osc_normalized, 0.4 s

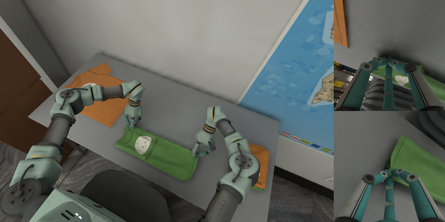R 488 -171 36, -58 0 -81, 1 100 0, 3, tips 0 -6 148, 10 7 147, -9 6 146. L 485 214 35, -38 0 -93, 80 -51 -32, 3, tips 0 6 147, 10 -7 148, -9 -8 146. Base. Camera 160 -128 888, 49 21 -85, 43 -90 3

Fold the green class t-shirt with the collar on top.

[0.066, 0.002, -0.034, 0.006, -0.065, 0.000, 0.61, 0.000, 0.000, 0.000, 0.000, 0.000, 0.000, 0.000, 0.000, 0.000, 0.071, 0.001, -0.028, 0.005, -0.031, 0.000, 0.63, 0.000, 0.000, 0.000, 0.000, 0.000, 0.000, 0.000, 0.000, 0.000, 0.000, 0.000, 0.000]
